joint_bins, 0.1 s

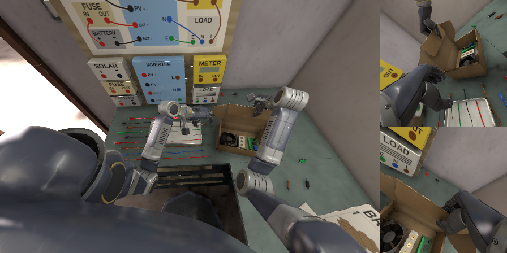R joints -19 40 17 89 -7 -87 -9, 599 -129 187, 5 1 -100, 99 15 5, 4, tips 15 26 123, 21 45 123, 3 45 123, -12 46 120, -27 49 109. L joints 16 14 -16 104 39 -77 -48, 494 97 121, 24 -14 -96, -59 77 -26, 56, tips 15 -11 124, 21 -82 125, 4 -82 125, -12 -83 122, -27 -84 109. Torso joints 615. Base. Head 20 55. Camera 101 25 665, 53 20 -83, 35 -94 0

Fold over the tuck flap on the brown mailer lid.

128 128 128 128 128 128 128 0 128 128 128 128 129 129 128 128 128 128 128 128 128 128 128 127 134 131 122 130 131 140 149 128 128 128 128 128 128 128 128 128 128 128 128 128 128 128 128 128 128 128 128 128
